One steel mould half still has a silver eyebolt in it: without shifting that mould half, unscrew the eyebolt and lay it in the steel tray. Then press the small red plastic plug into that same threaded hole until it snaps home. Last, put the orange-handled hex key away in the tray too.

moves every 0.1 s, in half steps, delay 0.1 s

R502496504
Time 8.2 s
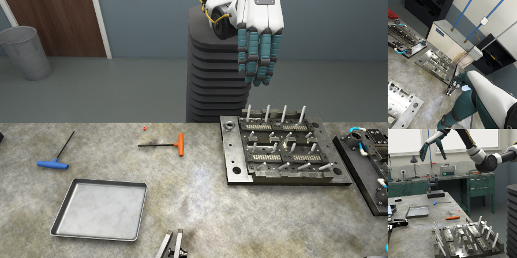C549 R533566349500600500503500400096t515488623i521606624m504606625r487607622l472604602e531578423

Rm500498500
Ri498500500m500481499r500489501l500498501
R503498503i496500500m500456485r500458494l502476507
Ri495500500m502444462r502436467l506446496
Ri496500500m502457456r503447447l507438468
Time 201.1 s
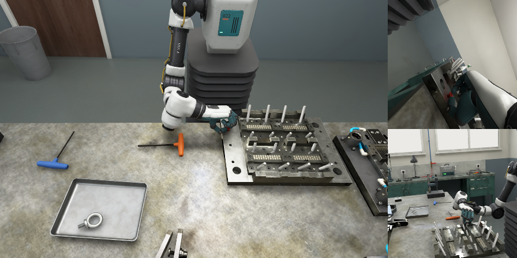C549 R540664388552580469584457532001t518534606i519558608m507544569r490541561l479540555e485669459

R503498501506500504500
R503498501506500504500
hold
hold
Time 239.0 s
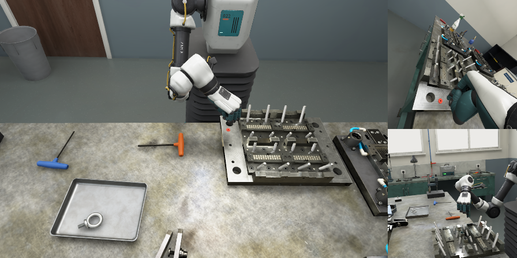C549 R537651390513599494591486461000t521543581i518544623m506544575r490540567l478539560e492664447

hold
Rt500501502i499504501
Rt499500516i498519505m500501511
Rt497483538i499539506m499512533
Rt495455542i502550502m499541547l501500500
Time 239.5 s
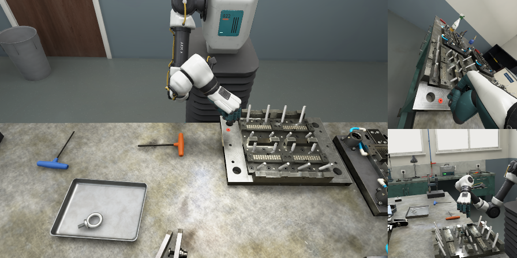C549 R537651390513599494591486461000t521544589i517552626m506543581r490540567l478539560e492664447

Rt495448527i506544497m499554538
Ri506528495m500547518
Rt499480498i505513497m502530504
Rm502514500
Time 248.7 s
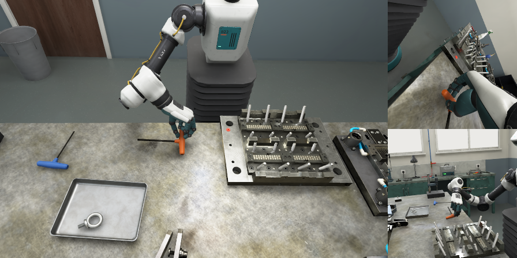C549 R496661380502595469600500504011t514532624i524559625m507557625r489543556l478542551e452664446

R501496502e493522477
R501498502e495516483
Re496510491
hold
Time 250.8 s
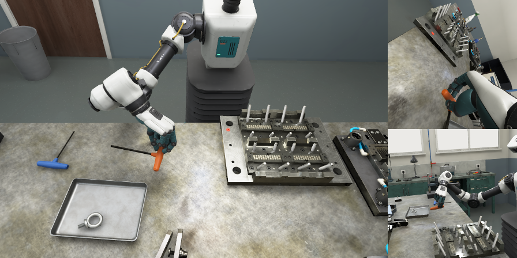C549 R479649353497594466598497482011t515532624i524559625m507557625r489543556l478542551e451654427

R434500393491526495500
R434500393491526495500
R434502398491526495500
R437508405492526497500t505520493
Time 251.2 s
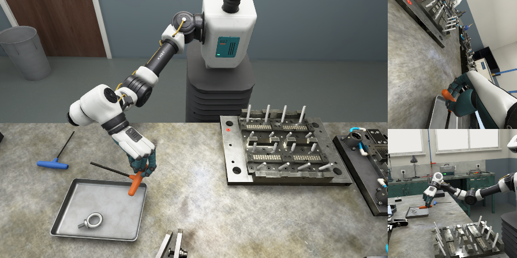C549 R466650333495593463594492466011t515532624i524559625m507557625r489543556l478542551e453646421

R452524431494520500500
R472538460496514502500
R489548483
R498548494
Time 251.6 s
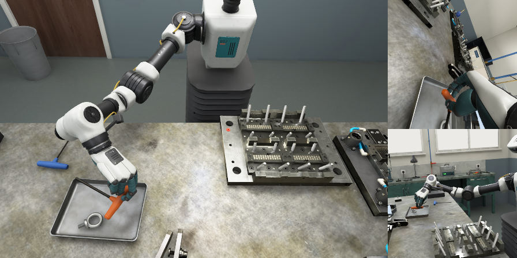C549 R457654319492592461588489455011t516532624i524559626m507557625r489543556l478542551e455638416

R501540502
R503528503498500501500
R502518504
R502512504
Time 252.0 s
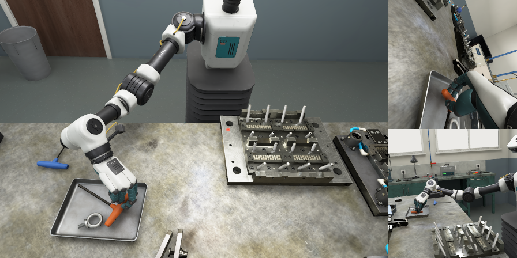C549 R456663318491592461588489453011t516532624i524559626m507557625r489543556l478542551e455641417

hold
hold
hold
R503500503
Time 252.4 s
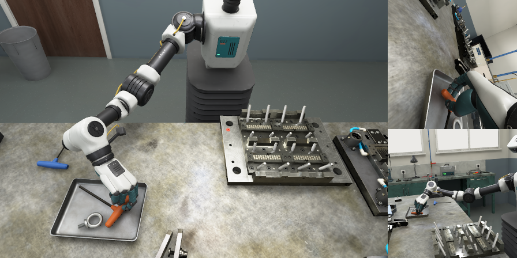C549 R456665318491591460588489454011t516532624i524559626m507557624r489543556l478542551e455642418

R503502503
R503504503
hold
hold
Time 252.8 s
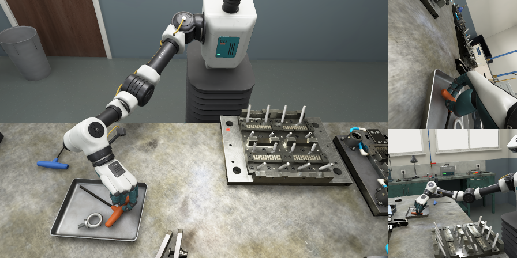C549 R456665318491591460588489454011t516532624i524559626m507557624r489543556l478542551e455643418

Rt502515495i498491497m499494498
Rt501505498i499497499m500498499
Rt500499500i500501500m500501500
Rt500497500i500503500m500504500
Rt501495500i500505500m500506500
Rt500489500i500513499m500515500r500498504l501498503
Ri500510500m500513501r500499504l500499503
Rt499490501m500508501r500498507l500499504
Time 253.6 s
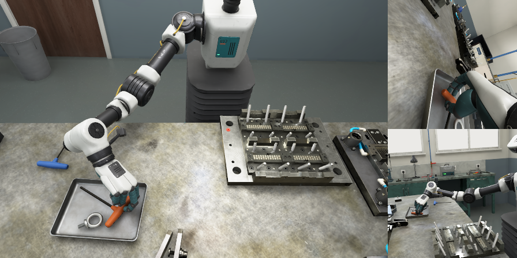C549 R456666318491591460588489454023t516527624i524565626m507564624r490543556l478542551e455643418

Rt500494500i500501500r500500504l500499502
R501498502l501498504
Rt500497500r500500502
Rr500500502l501499503
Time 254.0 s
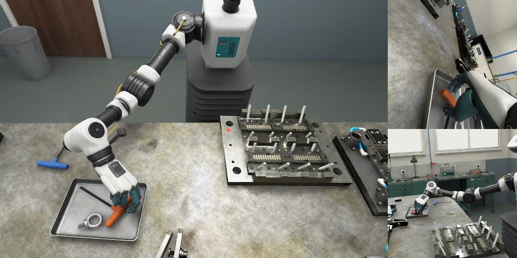C549 R456666318491591460588489454038t515519624i524572625m507572625r490541562l478540556e455643418

R502494504t500499501r500500502
R502482504r500500502l500500502
R502466504t501500501
R504446505t501504500r500499501
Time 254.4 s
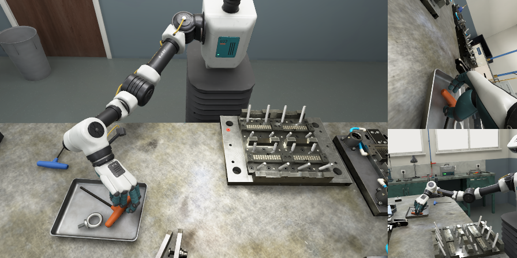C549 R456665318491591461588489453039t515517625i524572625m507572625r490541565l478539559e455643418

R506434510
R511426521t500504499
R515426531t500502500
R515440531
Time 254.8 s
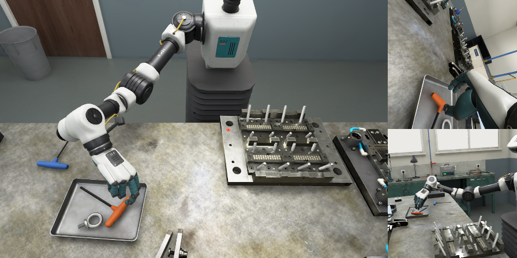C549 R457653320491591460588489453035t515521624i524572625m507572625r490540566l478539560e455639417

R513456525
R508474514
hold
hold
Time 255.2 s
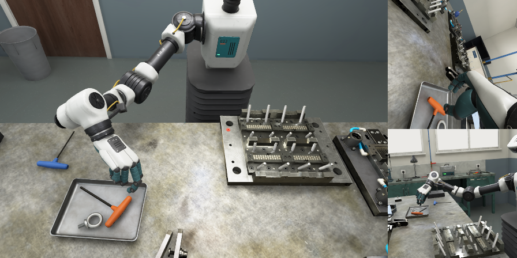C549 R459646324490591460588489453035t515522625i524572625m507572625r490540566l478539560e453640418

hold
hold
hold
hold
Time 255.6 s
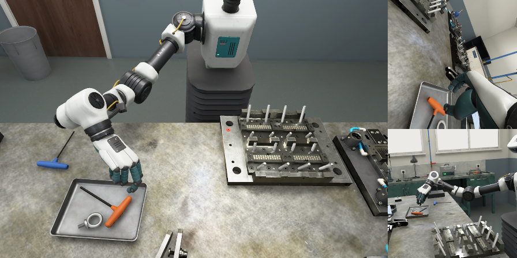C549 R459646324491591460588489454035t515522625i524572625m507572625r490540566l478539560e453639418

hold
hold
hold
hold
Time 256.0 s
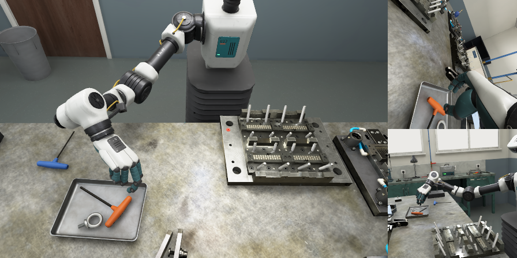C549 R459646324491591460588489454035t515522625i524572625m507572625r490540566l478539560e453639418

done
